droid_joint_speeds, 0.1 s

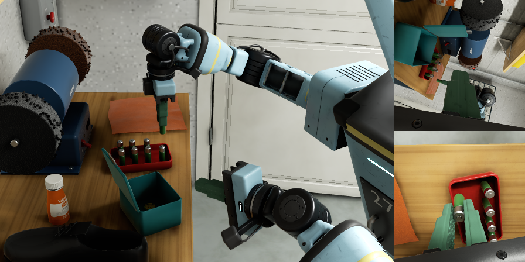R joints 23 85 24 99 -92 113 -158, 370 -576 108, 1 0 -100, 24 97 0, 13. L joints 112 19 -82 110 -136 28 -42, 475 -163 200, 33 -92 -21, 7 -20 98, 0. Torso joints 426. Camera 854 516 758, -41 -76 -50, -89 46 2

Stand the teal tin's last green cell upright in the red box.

[-0.32, 0.04, -0.02, -0.01, -0.01, -0.32, -0.06, 1.00, -0.03, -0.01, -0.01, -0.02, -0.02, -0.01, 0.00, 1.00, 0.008]
